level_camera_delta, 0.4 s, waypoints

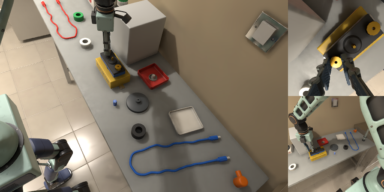R -87 560 620, 0 100 0, 6 0 -100, 25. Base. Camera 675, 11 82 56, 99 -14 0

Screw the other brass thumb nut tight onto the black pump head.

R501500498501606499490 B500500500
